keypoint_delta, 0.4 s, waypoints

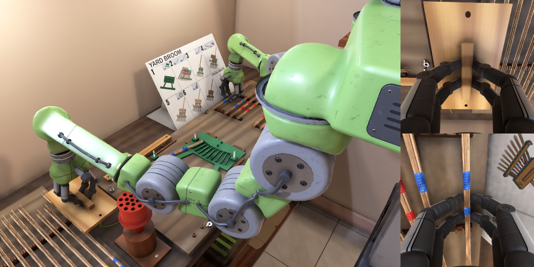R 125 708 1225, -9 99 8, -77 -12 63, 8, tips 18 -12 148, 18 12 147, -18 12 147, -18 -12 147. L -353 654 583, 0 100 0, -64 0 -77, 12, tips 18 13 146, 18 -15 146, -18 -15 146, -18 13 146. Base. Camera 748, -1 60 80, 100 2 0

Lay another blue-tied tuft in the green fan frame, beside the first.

R500479497493500506506502495t500506497i500494497m500494497r500506497 L500500500507499509493499492t500479489i500532483m500530484r500470483 B500500500
